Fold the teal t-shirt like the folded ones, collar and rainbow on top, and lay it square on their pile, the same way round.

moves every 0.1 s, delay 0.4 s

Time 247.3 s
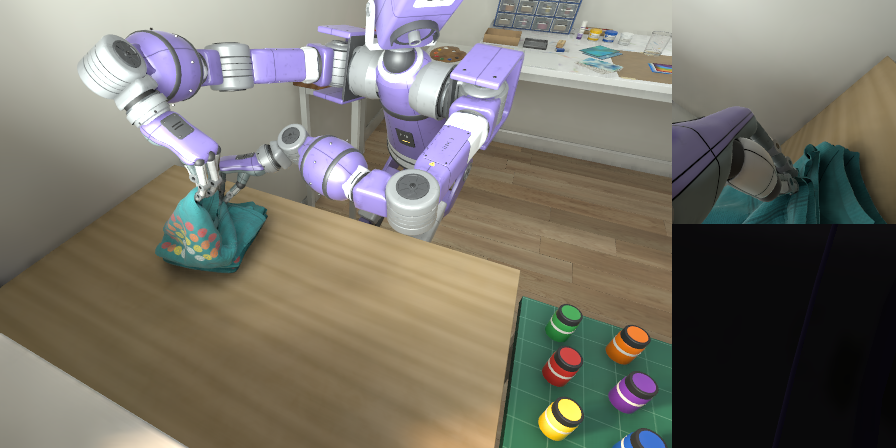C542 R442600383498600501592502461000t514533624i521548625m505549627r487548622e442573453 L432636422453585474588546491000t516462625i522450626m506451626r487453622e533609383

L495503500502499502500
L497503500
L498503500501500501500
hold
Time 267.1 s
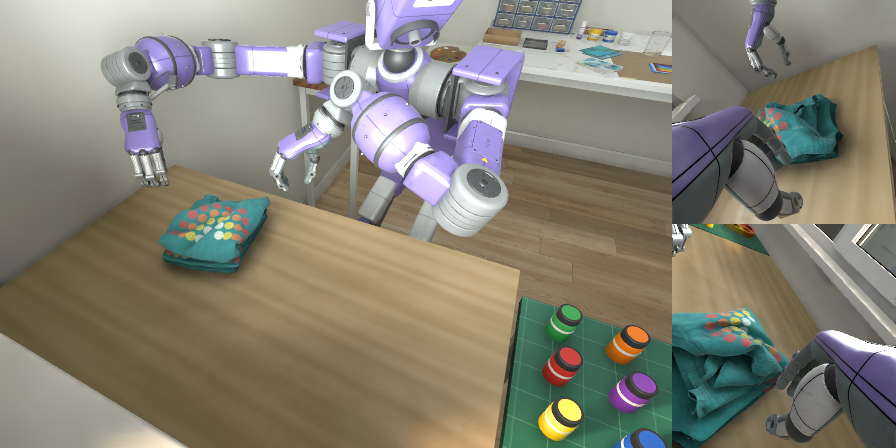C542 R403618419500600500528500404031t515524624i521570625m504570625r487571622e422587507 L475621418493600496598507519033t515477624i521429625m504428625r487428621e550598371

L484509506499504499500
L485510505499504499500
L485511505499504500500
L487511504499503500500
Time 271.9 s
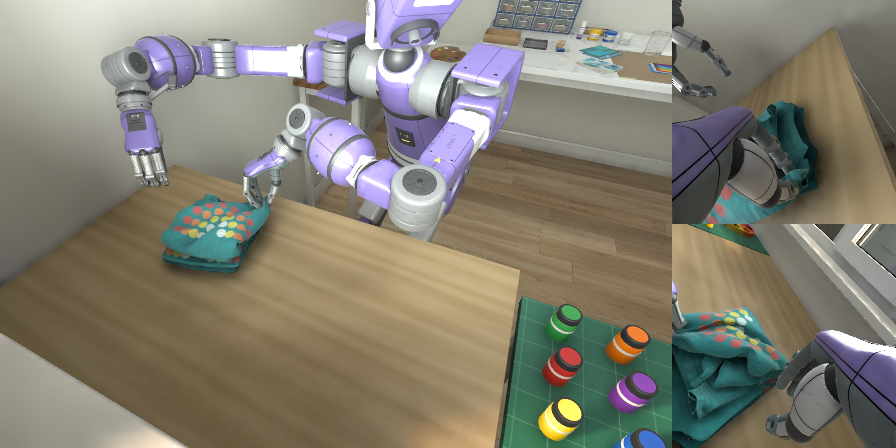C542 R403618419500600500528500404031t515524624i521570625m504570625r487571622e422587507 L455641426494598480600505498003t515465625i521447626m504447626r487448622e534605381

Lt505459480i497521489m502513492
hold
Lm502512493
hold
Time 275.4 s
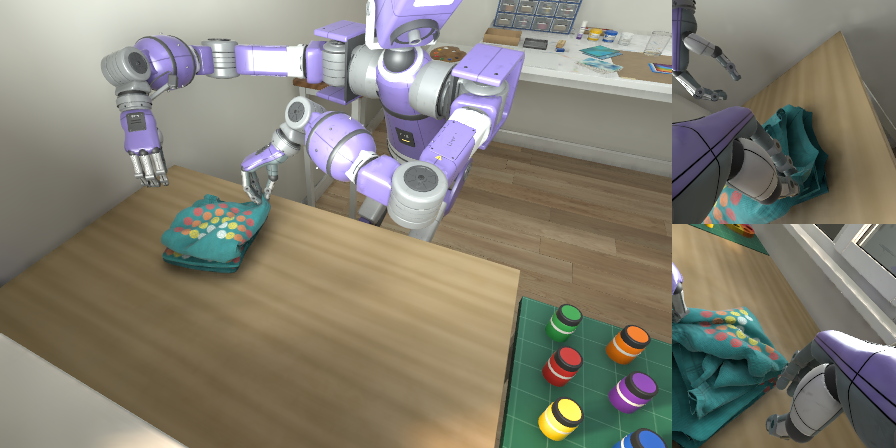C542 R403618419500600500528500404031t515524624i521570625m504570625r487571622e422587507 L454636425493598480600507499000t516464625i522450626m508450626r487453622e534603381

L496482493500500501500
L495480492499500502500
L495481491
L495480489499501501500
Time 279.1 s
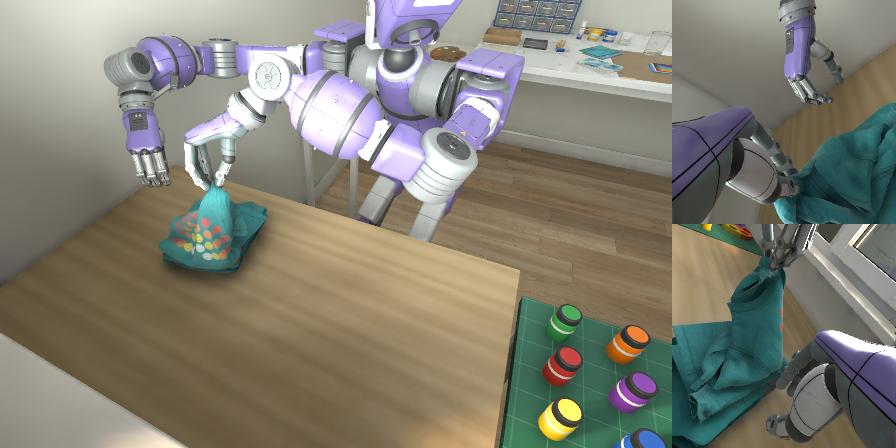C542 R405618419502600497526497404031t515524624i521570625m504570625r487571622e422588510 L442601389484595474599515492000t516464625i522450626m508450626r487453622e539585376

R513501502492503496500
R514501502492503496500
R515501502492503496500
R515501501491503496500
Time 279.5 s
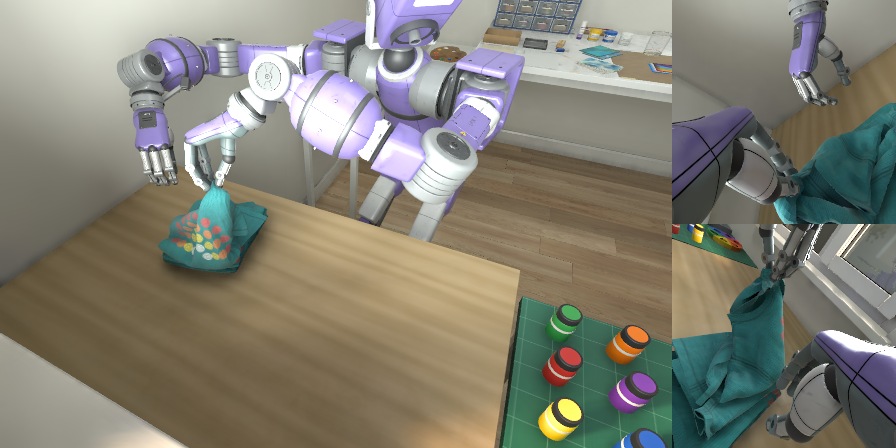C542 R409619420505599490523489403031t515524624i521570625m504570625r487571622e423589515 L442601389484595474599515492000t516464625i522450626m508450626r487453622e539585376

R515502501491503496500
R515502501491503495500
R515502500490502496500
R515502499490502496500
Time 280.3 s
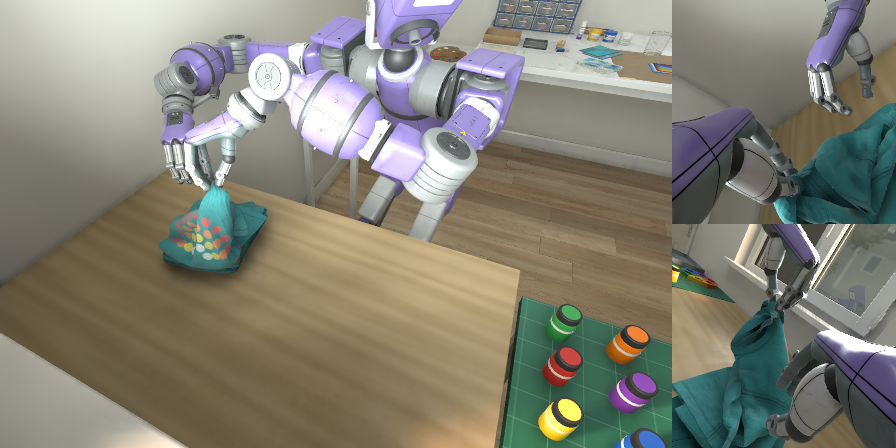C542 R423620420515591462511460409031t515524624i521570625m504570625r487571622e428592533 L442601389484595474599515492000t516464625i522450626m508450626r487453622e539585376

R516507497489501496500
R515508496490501497500
R514508495490502497500
R512507496492501498500
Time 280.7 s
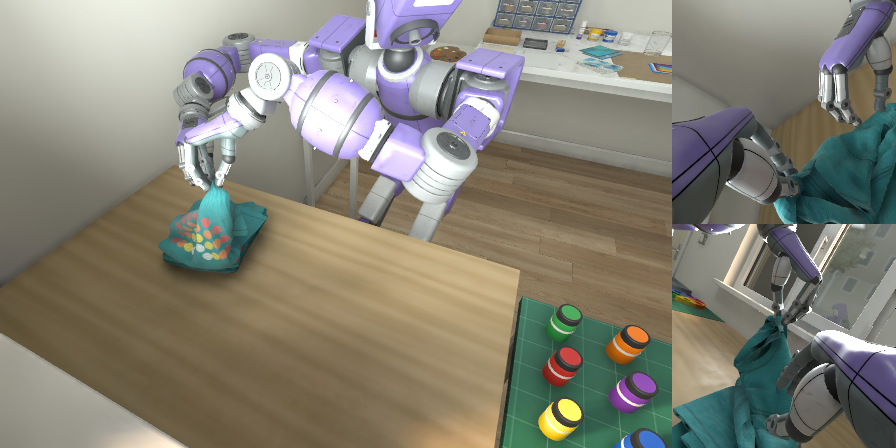C542 R429621419518584449506448415031t515524624i521570625m504570625r487571622e429593536 L442601389484595474599515492000t516464625i522450626m508450626r487453622e539585376

R510506496494501498500
R509505495495501499500
R510506494494500499500
R510507494493501498500
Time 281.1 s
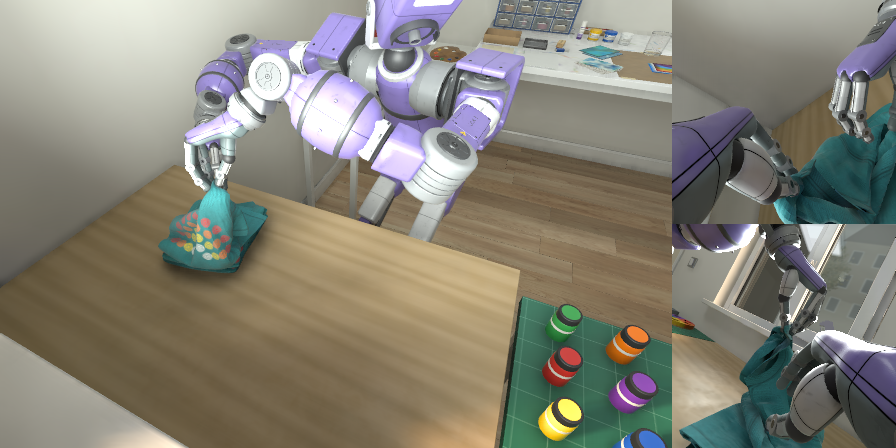C542 R436623417521574436501435424031t515524624i521570625m504570625r487571622e430595538 L442601389484595474599515492000t516464625i522450626m508450626r487453622e539585376

R508507494494502498500
R506506492495502499500
R505506491496501500500
R503506490497501500500
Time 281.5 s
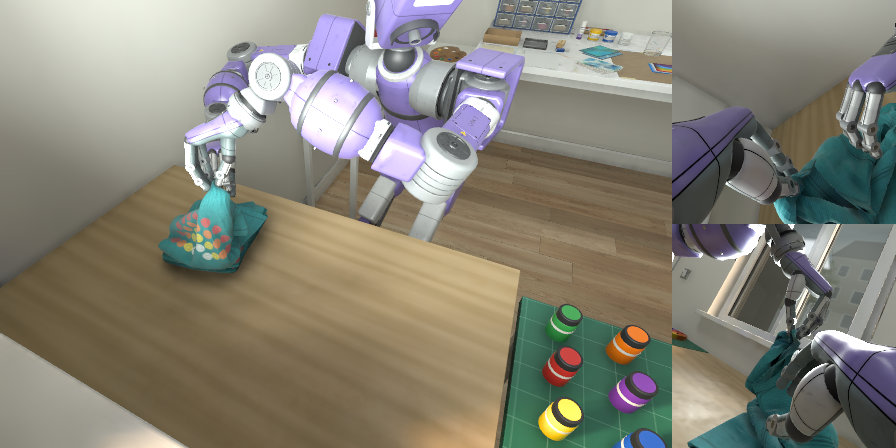C542 R440626414521568430499428430031t515524624i521570625m504570625r487571622e431602538 L442601389484595474599515492000t516464625i522450626m508450626r487453622e539585376

R502504490497501500500
R502503491 L500500500500501500500
R502502495499500500500
hold
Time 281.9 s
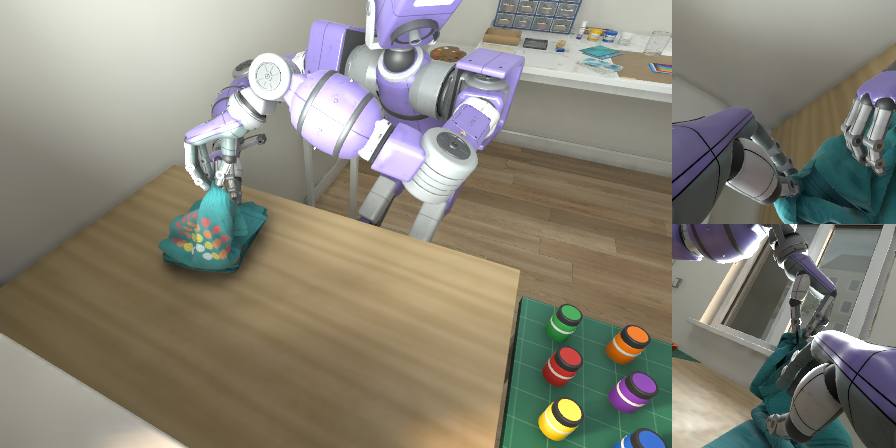C542 R443628411521562424496423436031t515524624i521570625m504570625r487571622e433613536 L442601389484595474599515492000t516464625i522450626m508450626r487453622e539585376

R500501500
hold
hold
R499499500501499500500t500501500i500499500m500499500r500498500
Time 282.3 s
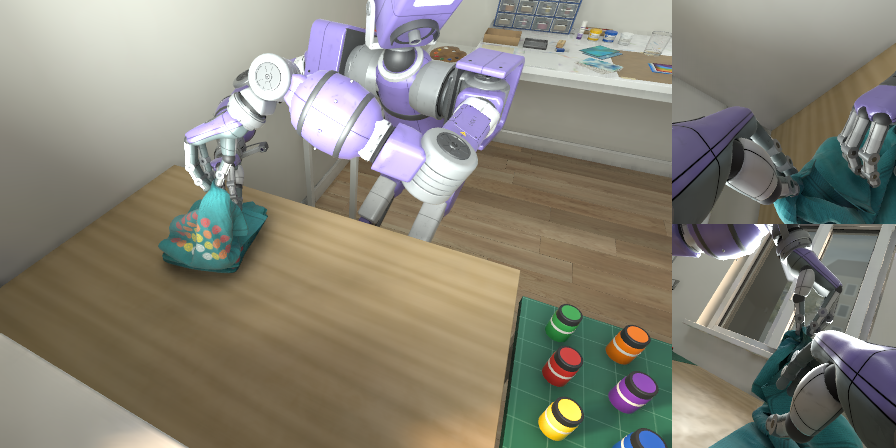C542 R444630407520560422496421438031t515524624i521570625m504570625r487571622e434618533 L442601389484595474599515492000t516464625i522450626m508450626r487453622e539585376

R497498500502497501500t500505499i500498500
R496497500503495502500t500501500i500499500
R495497500504495502500m500499500
R495497500504495502500
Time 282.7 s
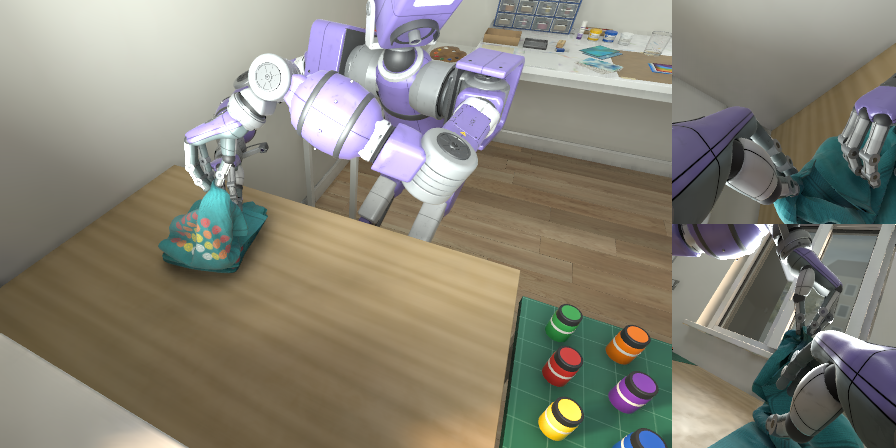C542 R444630407521560423496422438031t515524624i521570625m504570625r487571622e434617533 L442601389484595474599515492000t516464625i522450626m508450626r487453622e539585376

R494497501504494503500e495490495
R494497500505493503500e495492493
R493498500506493504500e495494492
R493498499505493504500
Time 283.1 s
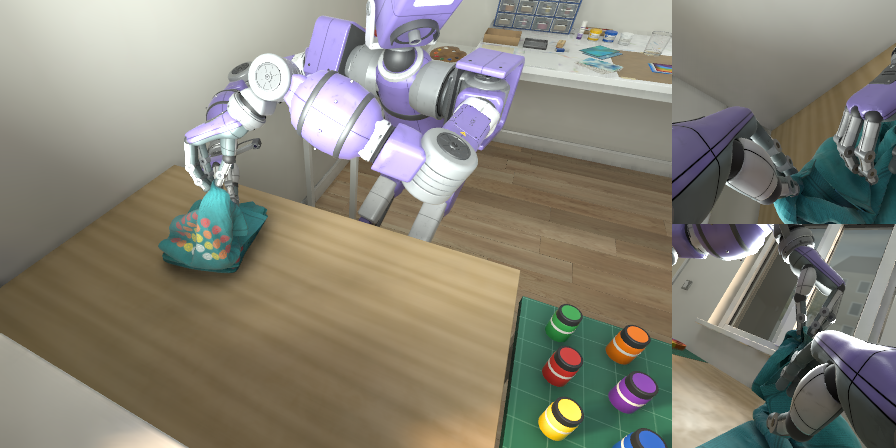C542 R442629407524564427502424435028t515526624i521568625m504569625r487569622e431612531 L442601389484595474599515492000t516464625i522450626m508450626r487453622e539585376

R494498499505492504500
R495498498505492505500
R494498498505492506500
R495499497504492506500
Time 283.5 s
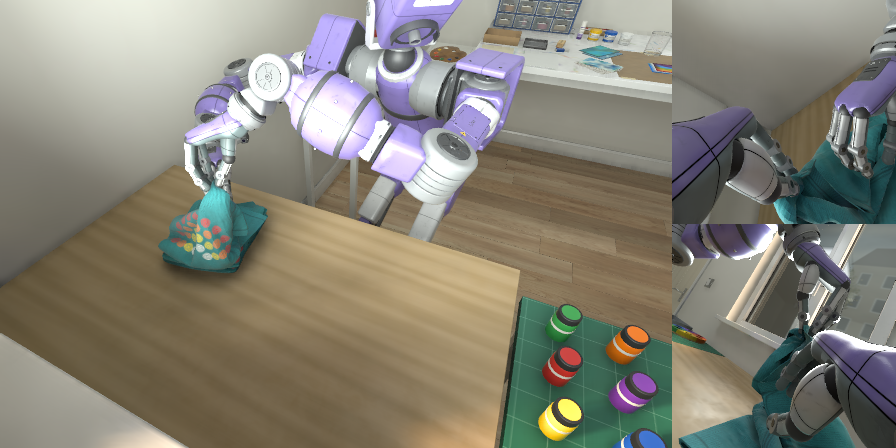C542 R439628408528571435514430430028t515525624i521568625m504568625r487569622e429608528 L442601389484595474599515492000t516464625i522450626m508450626r487453622e539585376

R495499497504492506500
R496499496504492506500
R496500496503493506500
R496501496503493506500
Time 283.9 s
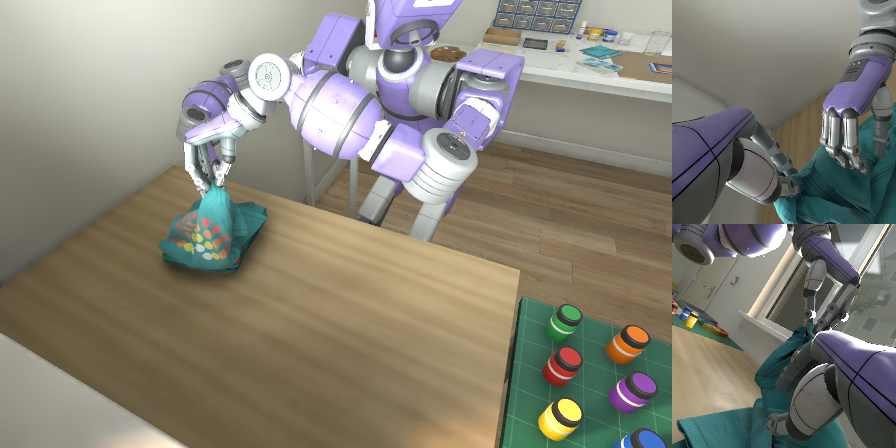C542 R437627407529577443527436428028t515525624i521568625m504568625r487569622e427607524 L442601389484595474599515492000t516464625i522450626m508450626r487453622e539585376

R495501496503492506500
R496501496502493506500
R496502496502493507500
R497502496502493506500
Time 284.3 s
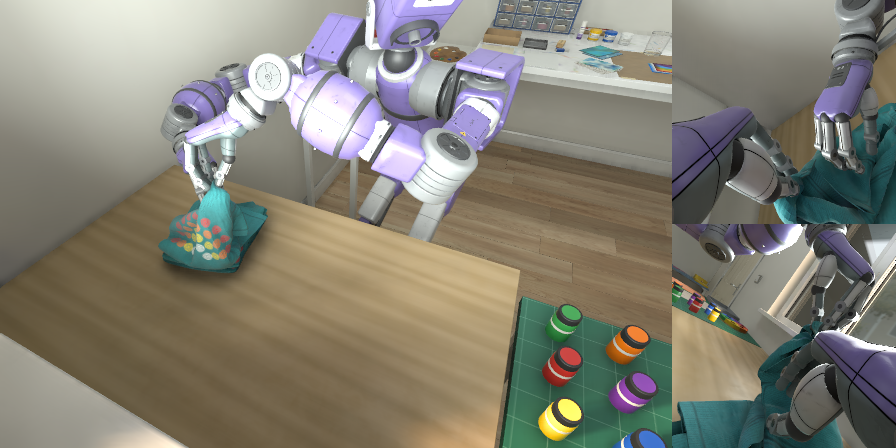C542 R435628406528583452542444429028t515525624i521568625m504568625r487569622e425607516 L442601389484595474599515492000t516464625i522450626m508450626r487453622e539585376

R497501496502494505500
R497502497501495505500
R498502497501495505500
R498502497501496504500
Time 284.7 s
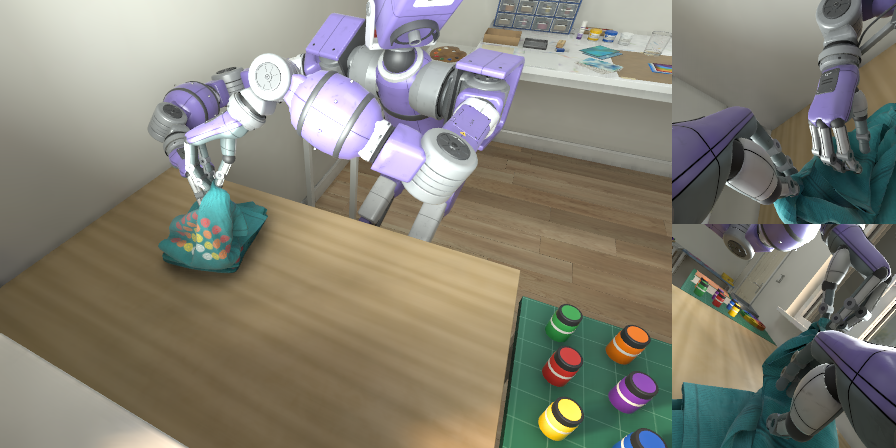C542 R433628404525586456554450432028t515525624i521568625m504568625r487569622e425607511 L442601389484595474599515492000t516464625i522450626m508450626r487453622e539585376

R498501497500497503500
R499501499500498502500
hold
hold
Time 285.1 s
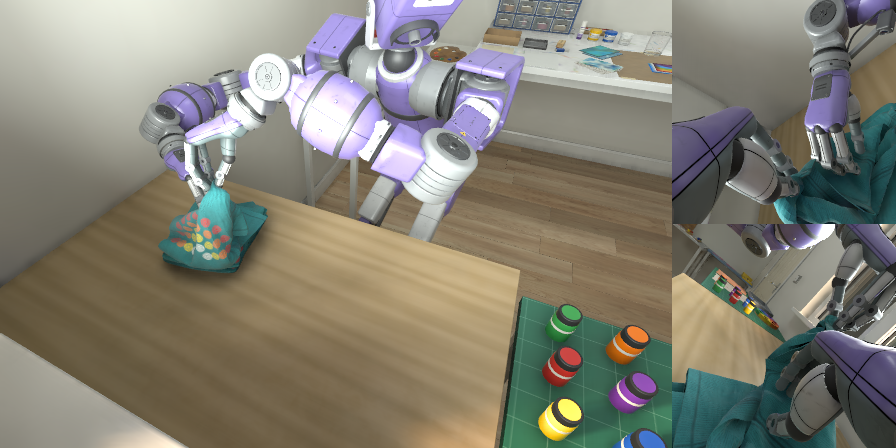C542 R432630403522589460563456436028t515525624i521568625m504568625r487569622e424607506 L442601389484595474599515492000t516464625i522450626m508450626r487453622e539585376

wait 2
R501501499501500501500
R501503498
R502504497502500502500
R503505497503500502500
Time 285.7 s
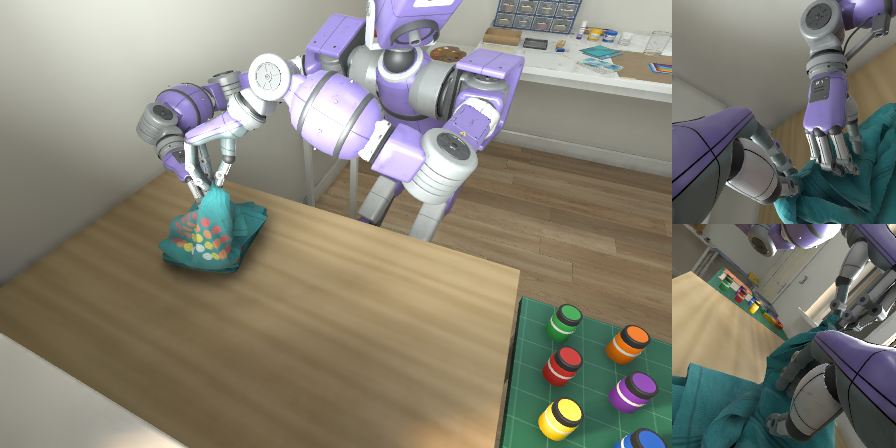C542 R432630403521590461565457437028t515525624i521568625m504568625r487569622e424607504 L442601389484595474599515492000t516464625i522450626m508450626r487453622e539585376

R503505497503500502500
R503506497503500502500
R503506496504500503500
R504506496504499503500
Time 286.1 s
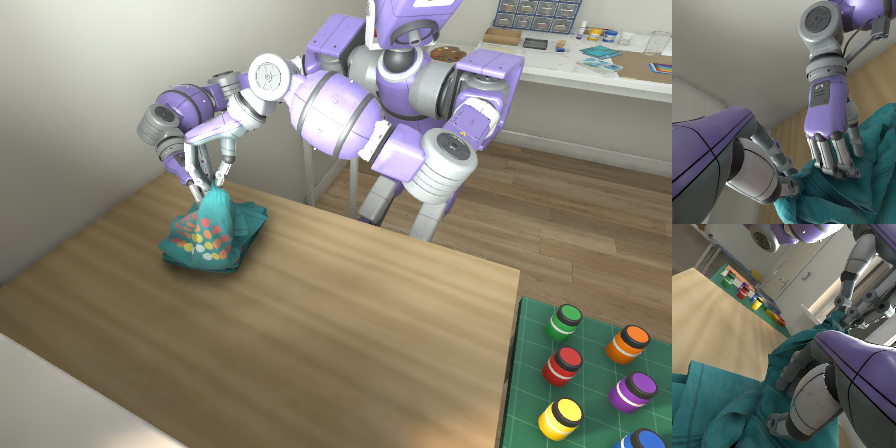C542 R432632402519591464566461436028t515525624i521568625m504568625r487569622e424607502 L442601389484595474599515492000t516464625i522450626m508450626r487453622e539585376

R504507496504499503500
R503506496503500502500
R503506497503500502500
R503506497503500502500
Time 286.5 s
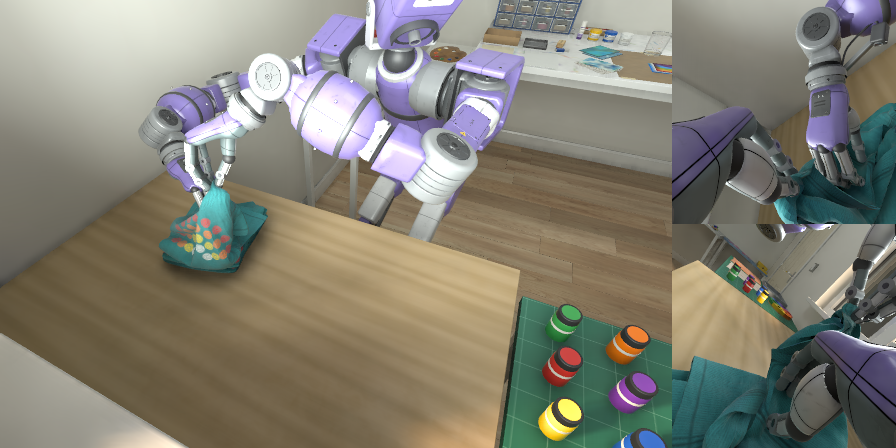C542 R433634400516593468567466434028t515525624i521568625m504568625r487569622e424607500 L442601389484595474599515492000t516464625i522450626m508450626r487453622e539585376

R502504497502500502500
R502503498502500502500
hold
hold
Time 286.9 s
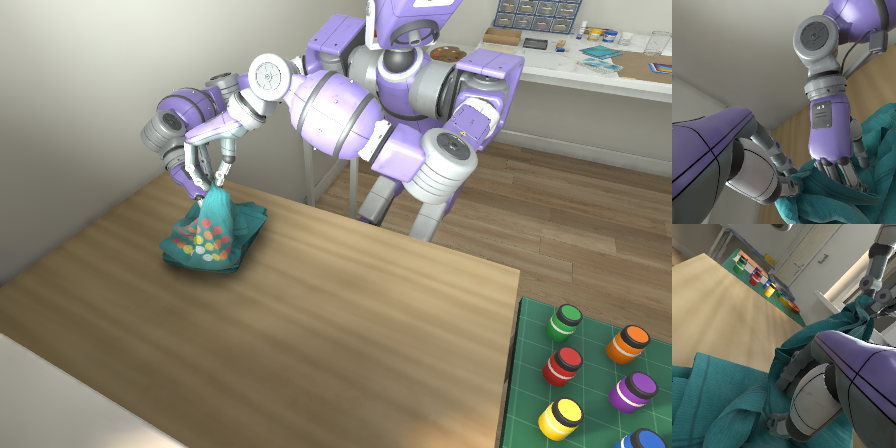C542 R435637399513595473569472433028t515525624i521568625m504568625r487569622e424606497 L442601389484595474599515492000t516464625i522450626m508450626r487453622e539585376

hold
Rr500500499
hold
R500501500
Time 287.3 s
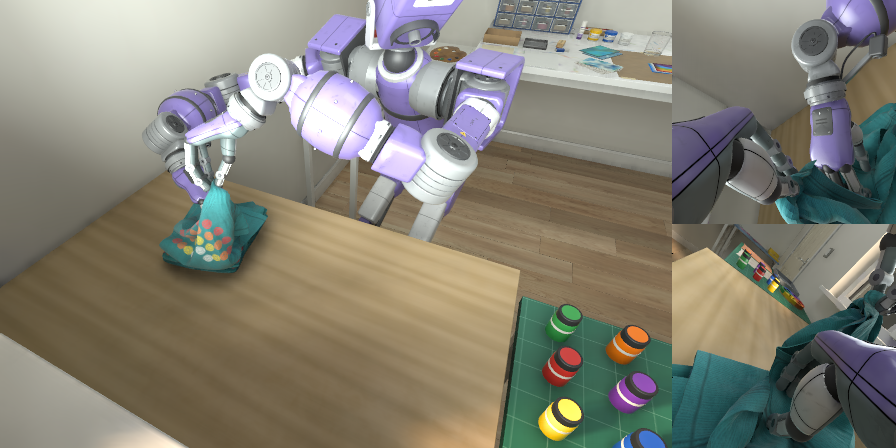C542 R435638398511596475570475433028t515525624i521569625m504568625r487569621e424606496 L442601389484595474599515492000t516464625i522450626m508450626r487453622e539585376

hold
R500501500
R500502499r500500501
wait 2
R500501500
hold
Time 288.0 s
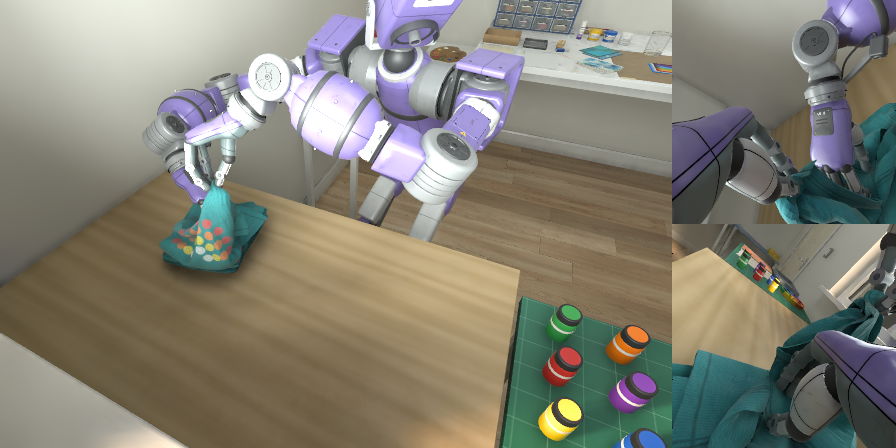C542 R435638398511596475570475433028t515525624i521569625m504568625r487569621e424606496 L442601389484595474599515492000t516464625i522450626m508450626r487453622e539585376

hold
Rt500501500r500498499
Rt500505500i500496500m500495500r500494500
R500501500
Rt500505500i500495500m500495500r500495500
Rt500504500i500495500m500495500r500494500
R501501500t500504500i500495500m500495500r500494500
Rt500504500i500495500m500495500r500495500
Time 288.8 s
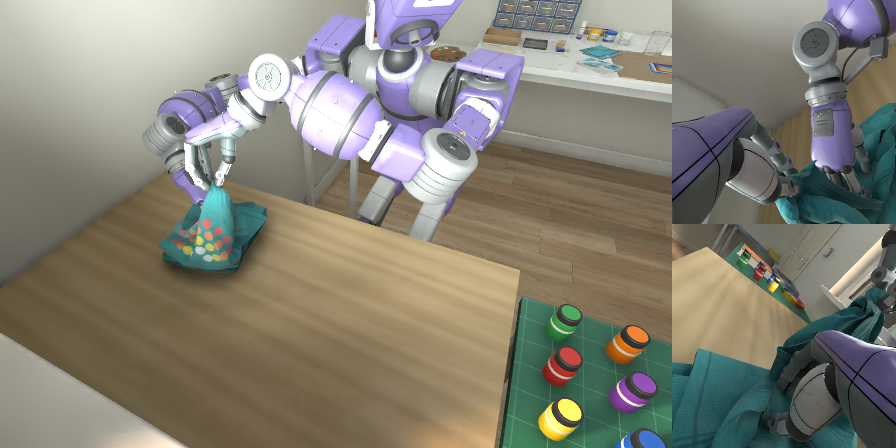C542 R435639398511596475570475433026t515527624i521568625m504567625r487567621e424606496 L442601389484595474599515492000t516464625i522450626m508450626r487453622e539585376

R500501500t500505500i500495500m500495500r500494500
R500501499t500505500i500494500m500495500r500494500
R500501499t500505500i500494500m500495500r500494500
R500502500t500506500i500494500m500495500r500494500
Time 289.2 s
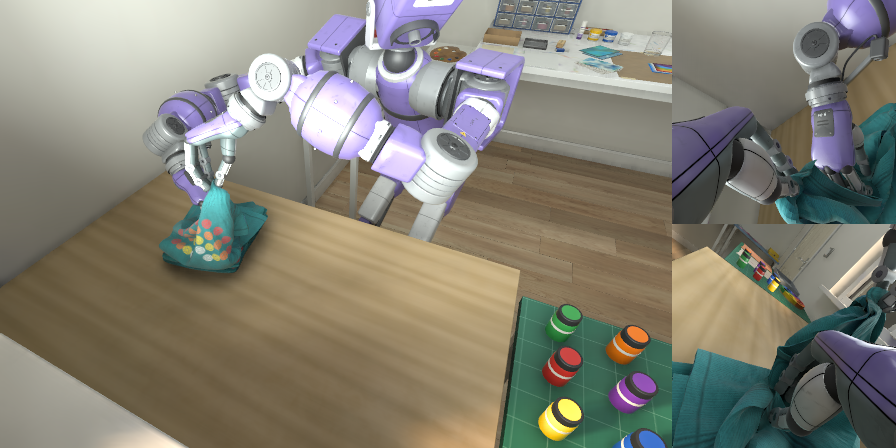C542 R436639398511596475570475433013t515533624i521561626m504560625r487559622e424607496 L442601389484595474599515492000t516464625i522450626m508450626r487453622e539585376

Rt500506500i500493499m500495500r500494500
R500501500t501508499i500492498m500494499
R500501499t501509499i500492498m500494499
Rt501513496i499492497m500496498
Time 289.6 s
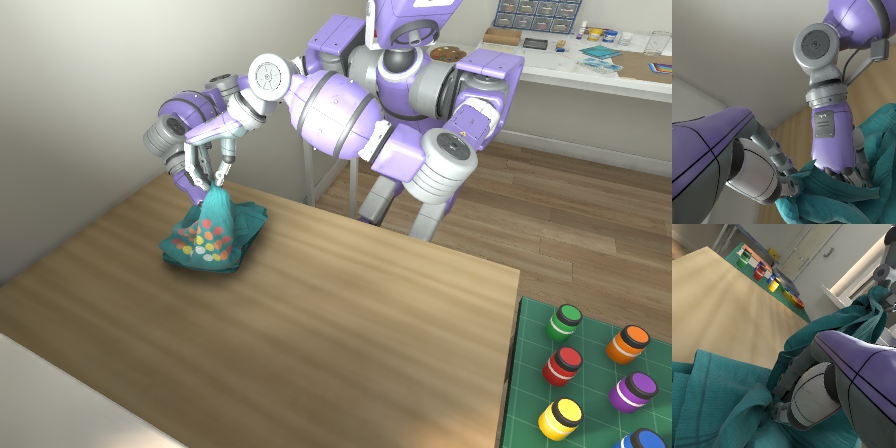C542 R436639398511596475570475433004t515537625i521557626m504554625r487552622e424607496 L442601389484595474599515492000t516464625i522450626m508450626r487453622e539585376

Rt503527489i498484493m501492495
R500501500t504539481i497477489m501488493
Rt505539480i497476489
hold
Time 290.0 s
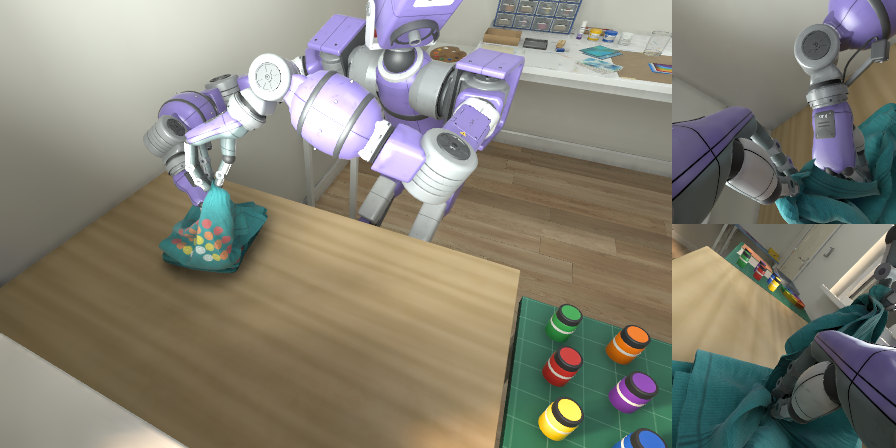C542 R436640398511596475570475433000t515538626i522554627m504551627r487547622e424607496 L442601389484595474599515492000t516464625i522450626m508450626r487453622e539585376

R501501500t506533482m501497498
Ri496474488
R500501500t506532483
Rm501496498
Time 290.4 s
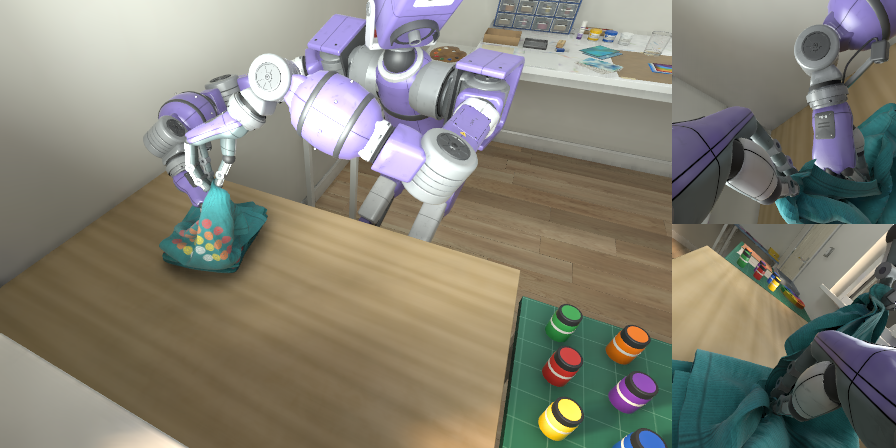C542 R435640398511596475570475433000t513544624i522555627m504543622r487546622e424607496 L442601389484595474599515492000t516464625i522450626m508450626r487453622e539585376

hold
hold
R500501500
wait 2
R500501499
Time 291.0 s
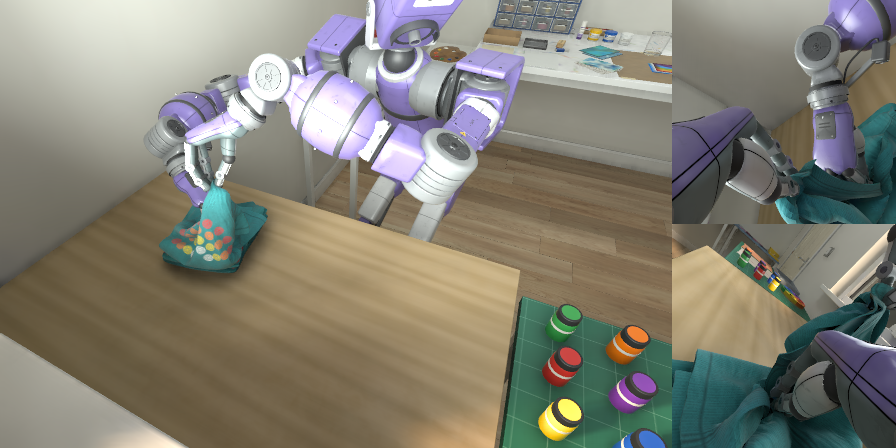C542 R436640398511596475570475433000t513546624i523556627m503544622r487546622e424607496 L442601389484595474599515492000t516464625i522450626m509450626r487453622e539585376

hold
hold
hold
R500501500
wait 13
R500502500
hold
R500501500
hold
hold
hold
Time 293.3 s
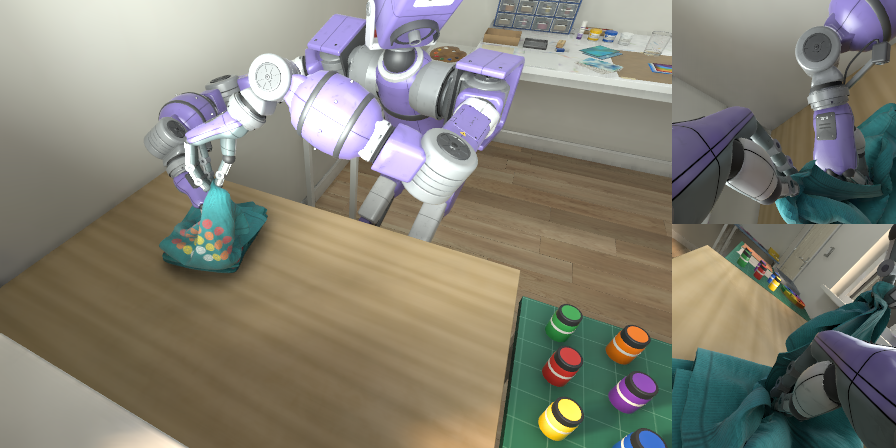C542 R436640398511596475570475433000t513546624i523556627m503544623r487546622e424607495 L442601389484595474599515492000t516464625i522450626m509449627r487453622e539585376

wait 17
R500499500
R499497501500499499500
R497496501
R497495501501499500500
R497494502501499500500
R496493503500498499500 L500500500
R495492503500498499500
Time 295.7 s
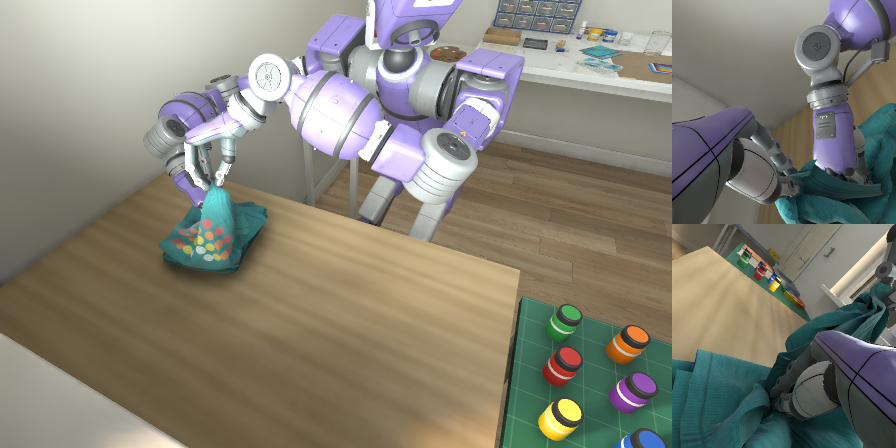C542 R435640398511596475570474433000t513546624i523556627m503544623r487546622e424607495 L442601389484595474599515492000t516464625i522450626m509449627r487453622e539585376

R495492503
R496493502501499499500
R496493503501499499500
R497494502501498500500
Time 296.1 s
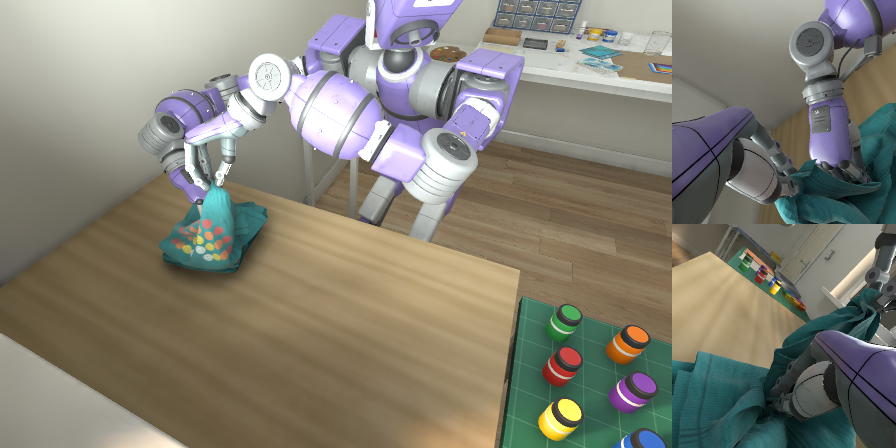C542 R434637399513596476571474434000t513546624i523556627m503544623r487546622e424606495 L442601389484595474599515492000t516464625i522450626m509449627r487453622e539585376

R496494502
R497495501500499499500
R498496502
hold
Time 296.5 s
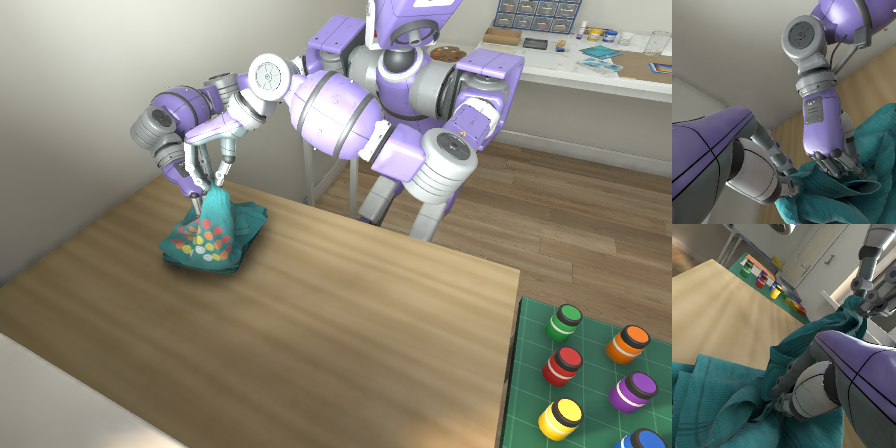C542 R432634400514596477572474436000t513546624i523556627m503544623r487546622e424605494 L442601389484595474599515492000t516464625i522450626m509449627r487453622e539585376

hold
hold
hold
hold
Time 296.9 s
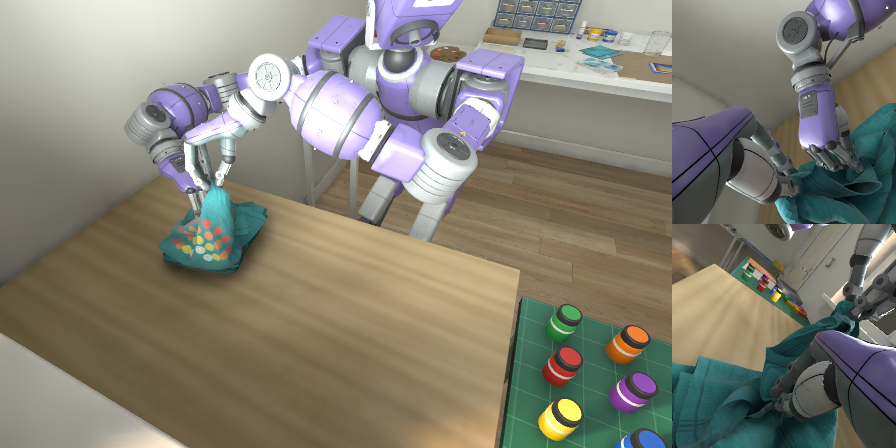C542 R431632401515596478573474437000t513546624i523556627m503544623r487546622e424604494 L442601389484595474599515492000t516464625i522450626m509449627r487453622e539585376

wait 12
R498498500501499500500 L501500501
R496496500501498500500 L501500503500499499500
R495495501501498500500 L502501503
R495494501501497500500 L502501504500500499500
R494493501502497500500 L502501504500500499500
R493493501502497500500 L503501505500499499500
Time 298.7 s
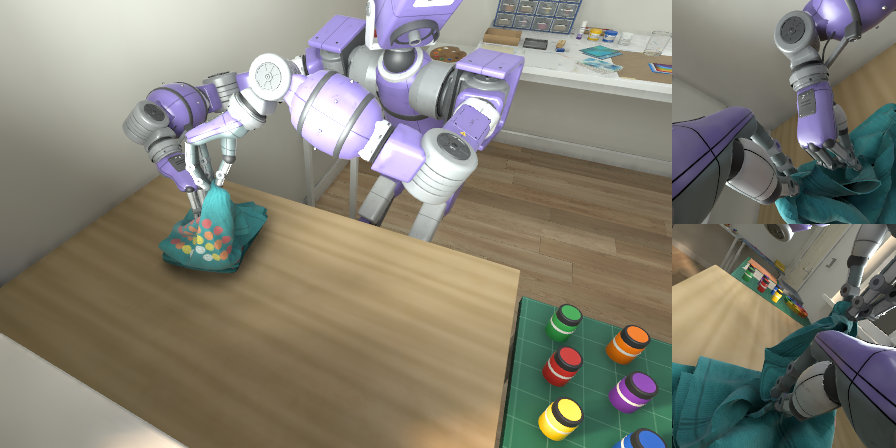C542 R430631401516596478573474437000t513546624i523556627m503544623r487546622e424604493 L442601390484595474599514492000t516464625i522450626m509449627r487453622e539585376

R492493502502496501500 L503501506
R492492502502496501500 L503501506500499499500
R492492502502496501500 L503502506
R492492503501495501500 L503502507500500499500
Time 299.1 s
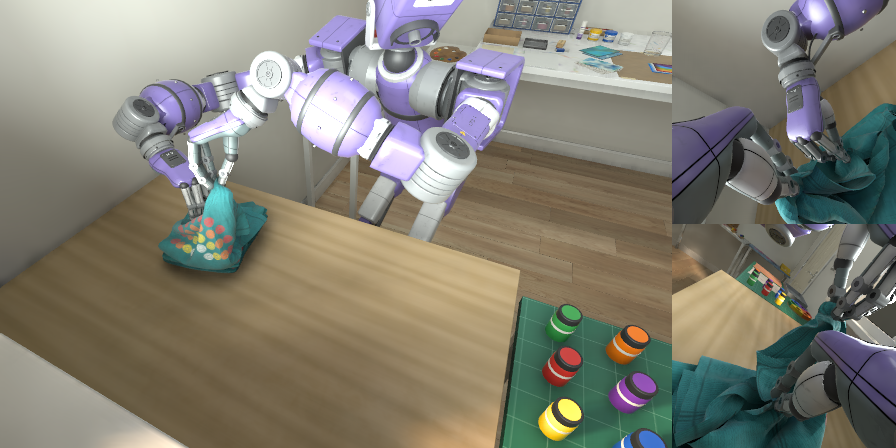C542 R428629402517597481576475440000t513546624i523556627m503544623r487546622e424602490 L443601391486595474599513493000t516464625i522450626m509449627r487453622e539585376

R491492504501495502500 L504503506
R491491504501495503500 L504504507501500499500
R491491504502495503500 L504504507501499499500
R491491505502495503500 L503504507
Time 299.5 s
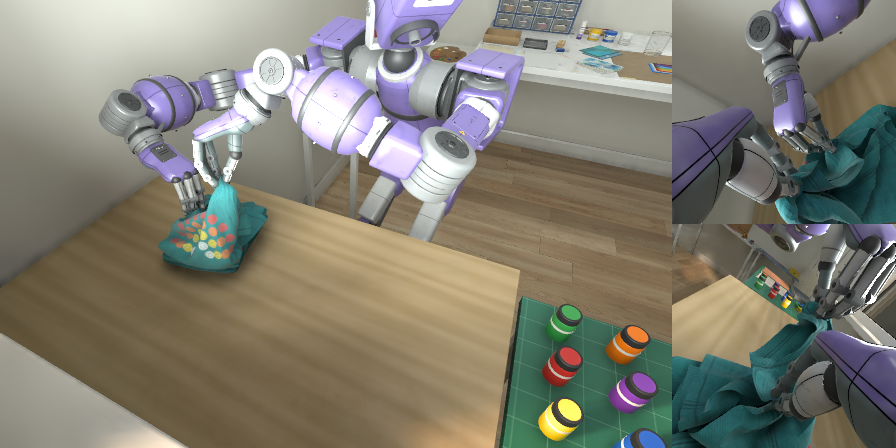C542 R424625403516597485580478444000t513546624i523556627m503544623r487546622e425599486 L445602394487596473599512494000t516464625i522450626m509449627r487453622e539585376

R491492505501495503500 L503504507
R491492505501495503500 L503504507501500499500
R491493505501495503500 L503504506
R491494505501494504500 L503504507
